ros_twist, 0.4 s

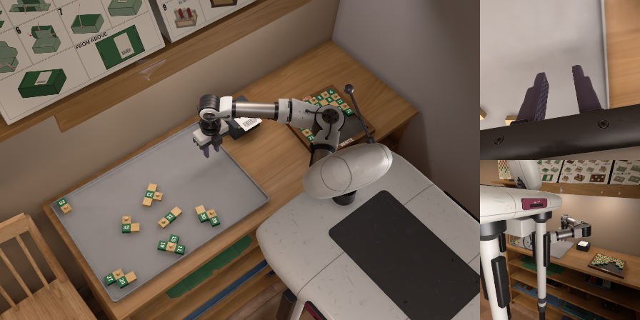R 714 -27 92, -1 0 -100, -2 -100 0, 31. Base. Camera -171 602 1593, 44 -37 -82, -62 -78 3

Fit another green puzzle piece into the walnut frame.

twist: {linear: {x: 0.062, y: 0.233, z: -0.019}, angular: {x: 0.00, y: 0.00, z: 0.86}}
gripper: {position: 0.031}
cmd_vel: {linear: {x: 0.000, y: 0.000}, angular: {z: 0.000}}
